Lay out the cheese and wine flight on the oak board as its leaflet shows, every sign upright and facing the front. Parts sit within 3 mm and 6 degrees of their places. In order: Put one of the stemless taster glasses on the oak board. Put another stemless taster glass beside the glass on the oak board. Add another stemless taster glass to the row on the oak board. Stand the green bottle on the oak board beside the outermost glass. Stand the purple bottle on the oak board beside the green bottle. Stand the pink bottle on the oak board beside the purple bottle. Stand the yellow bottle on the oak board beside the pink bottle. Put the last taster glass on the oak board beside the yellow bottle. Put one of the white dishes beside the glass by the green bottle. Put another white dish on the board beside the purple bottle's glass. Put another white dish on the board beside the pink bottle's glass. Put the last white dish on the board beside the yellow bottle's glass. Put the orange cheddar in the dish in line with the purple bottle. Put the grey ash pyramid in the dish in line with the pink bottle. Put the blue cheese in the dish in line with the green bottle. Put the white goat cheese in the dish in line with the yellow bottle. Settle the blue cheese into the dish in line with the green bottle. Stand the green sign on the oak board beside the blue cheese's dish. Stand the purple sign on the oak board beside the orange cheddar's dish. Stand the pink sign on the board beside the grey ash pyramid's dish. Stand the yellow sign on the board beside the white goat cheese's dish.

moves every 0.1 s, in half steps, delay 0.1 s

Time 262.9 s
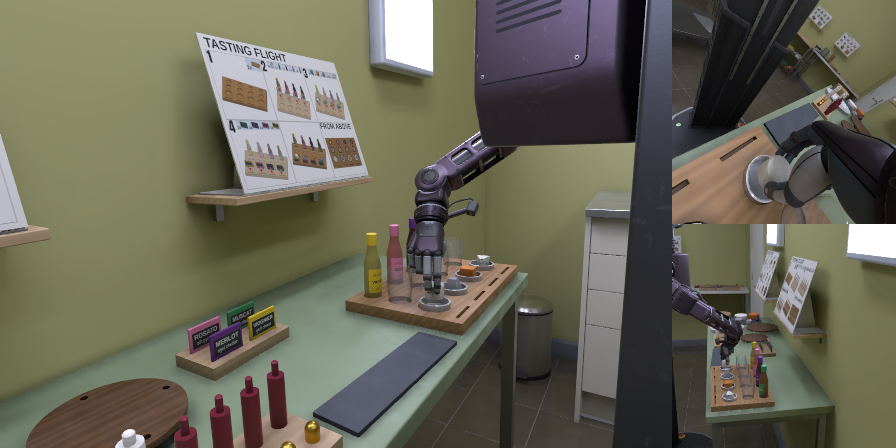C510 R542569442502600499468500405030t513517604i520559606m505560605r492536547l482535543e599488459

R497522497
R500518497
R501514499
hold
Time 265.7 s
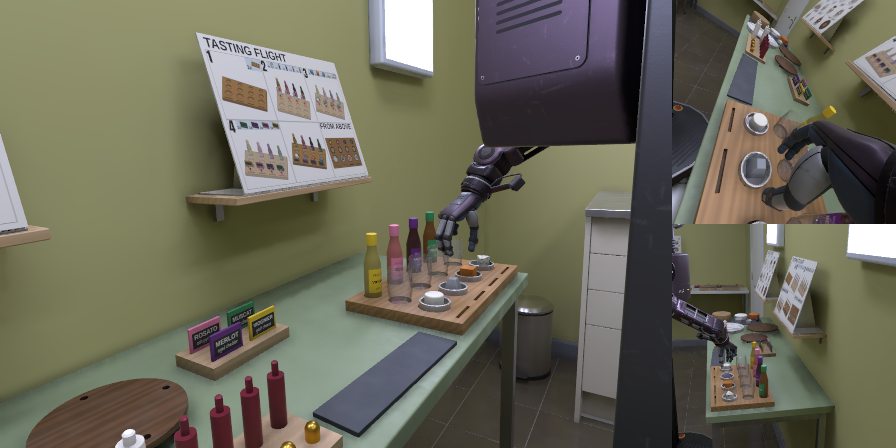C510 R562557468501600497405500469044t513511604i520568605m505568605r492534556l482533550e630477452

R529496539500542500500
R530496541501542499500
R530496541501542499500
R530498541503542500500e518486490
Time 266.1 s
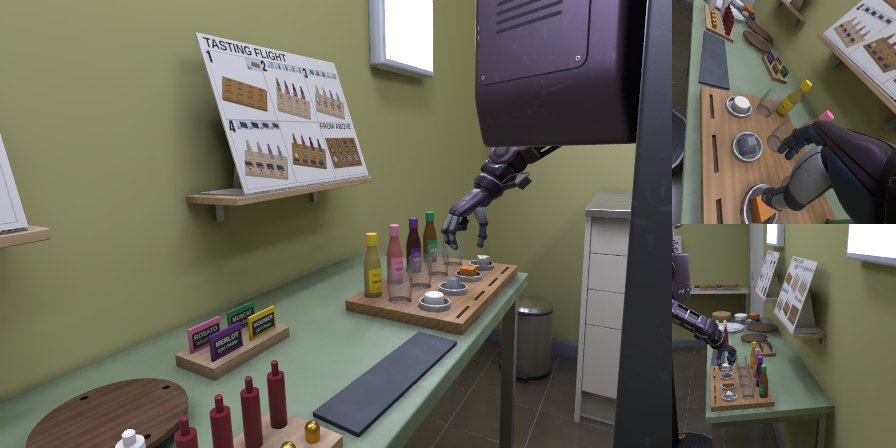C510 R569557478500600498400500500044t513511604i520568605m505568605r492534556l482533550e635476449

R530498541503542500500
R529500542501542499500
R529500542500542500500
R529502542500540500500
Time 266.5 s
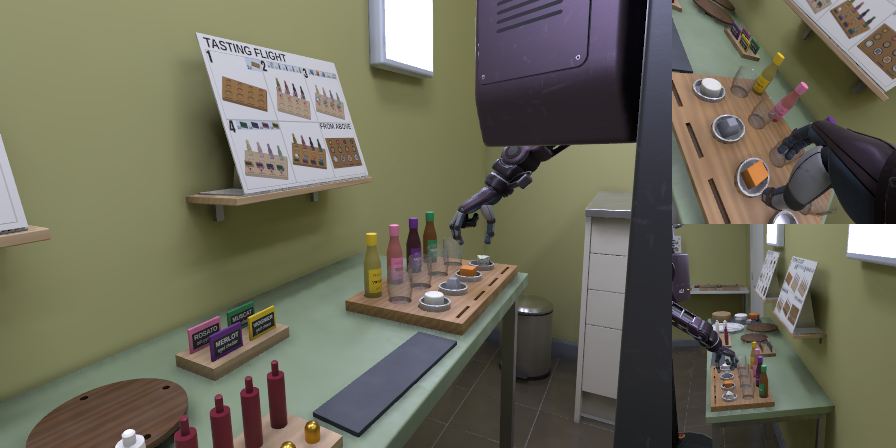C510 R574557485500600498403500525044t513511604i520568605m505568605r492534556l482533550e638474448

R529502539501540499500
R527504541501542499500e503502497
R526506542501542499500e503508497
R526512542501542499500e503512497
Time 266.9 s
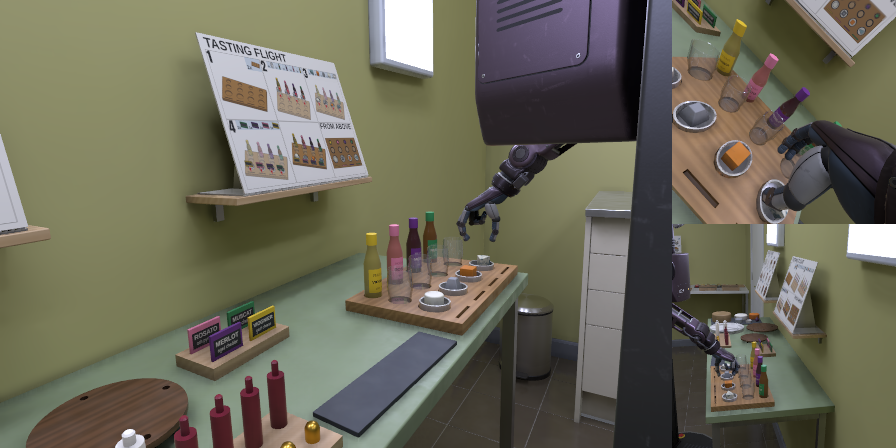C510 R580558494500600498414501551044t513511604i520568605m505568605r492534556l482533550e638474447

R523514542501542499500e496514501
R520520542503540500500e490516504
R518528539501538499500
R512538528501528499500
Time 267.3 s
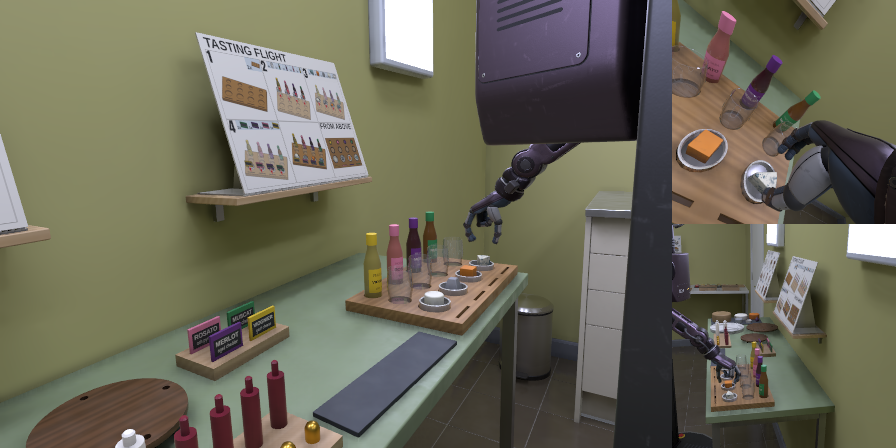C510 R584562502500600499431501572044t513511604i520567605m505568605r492534556l482533550e637477448

R503538517501518499500
R502528507
hold
hold
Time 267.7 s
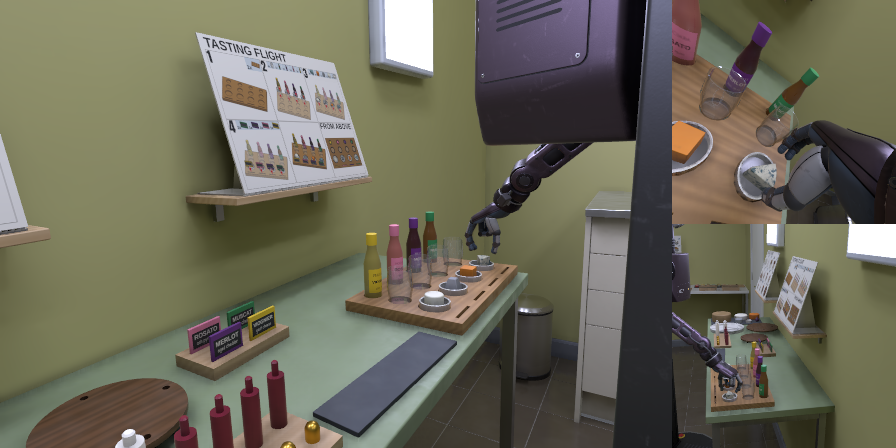C510 R585568505500600499437501577044t513511604i520567605m505568605r492534556l482533550e634480449

R499498496500500500500
hold
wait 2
R499512496t500503500i500498500m500498500
R499524496501498501500t500508500i499496500m500496500r500500498l500500499
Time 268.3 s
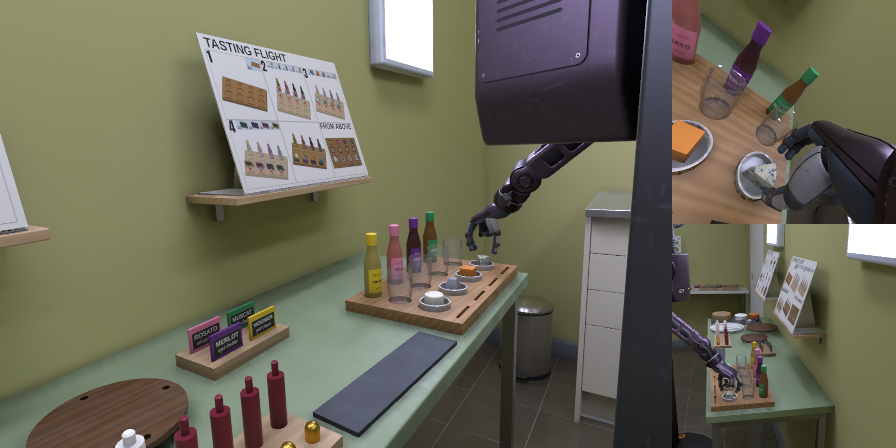C510 R585568505500600499437501577044t513511604i520567605m505567605r492534556l482533550e634481449

R499530496t500503500i500499500m500499500r500500499l501500500
R497524497t500499500r500500501
R497514497501500499500r500500501l500500501
hold
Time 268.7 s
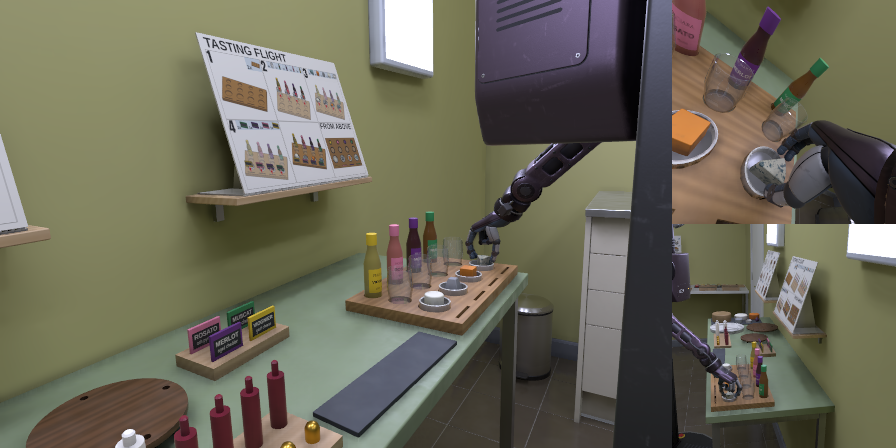C510 R585573505500600500436500577040t512514604i520566605m505566605r492534555l482533550e632484450

hold
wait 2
Rt500505500i500495500m500495500
hold
Rt500505500i500495500m500495500
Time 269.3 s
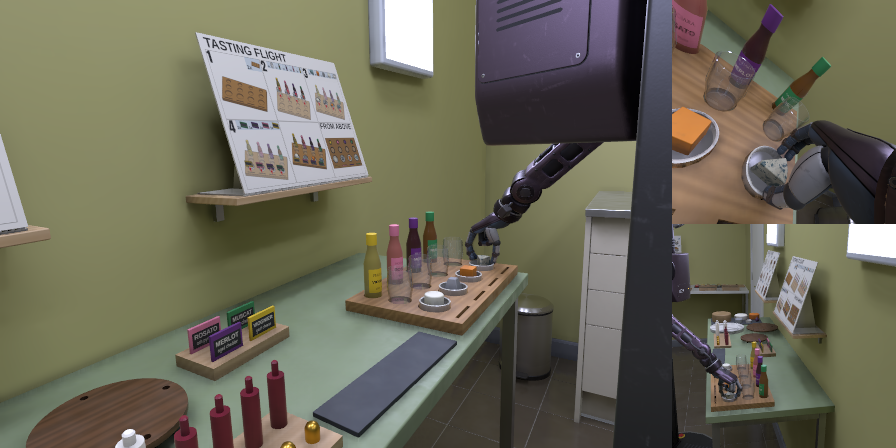C510 R585573505500600500436500577037t513515605i520564605m505564605r492534555l482533550e632484450

Rt500504500i500495500m500495500
Rt500504500i500495500m500495500
Rt500504500i500495500m500495500
Rt500504500i500495500m500495500
